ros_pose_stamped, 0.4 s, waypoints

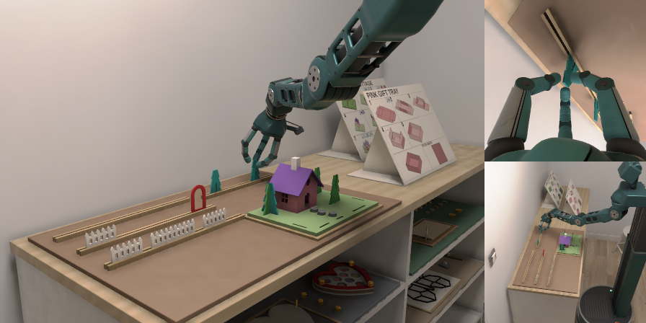R 634 -380 880, 42 5 -91, -36 93 -11, 20, tips 0 -17 152, 16 9 153, -17 10 153. Base. Camera -107 744 1193, 56 -80 -23, -82 -57 -1
pose: {position: {x: 0.6341, y: -0.3797, z: 0.8805}, orientation: {x: -0.190, y: 0.958, z: -0.016, w: 0.214}}
gripper: {position: 0.0198}
thumb: {thumb_x: 0.0000, thumb_y: -0.0171, thumb_z: 0.1525}
index: {index_x: 0.0158, index_y: 0.0091, index_z: 0.1526}
middle: {middle_x: -0.0168, middle_y: 0.0097, middle_z: 0.1529}
base: {forward: 0.0000, left: 0.0000, turn_left: 0.000}

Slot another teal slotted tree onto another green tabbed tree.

pose: {position: {x: 0.6349, y: -0.3801, z: 0.8768}, orientation: {x: -0.190, y: 0.958, z: -0.017, w: 0.214}}
gripper: {position: 0.0000}
thumb: {thumb_x: 0.0000, thumb_y: -0.0090, thumb_z: 0.1525}
index: {index_x: 0.0081, index_y: 0.0046, index_z: 0.1527}
middle: {middle_x: -0.0091, middle_y: 0.0051, middle_z: 0.1527}
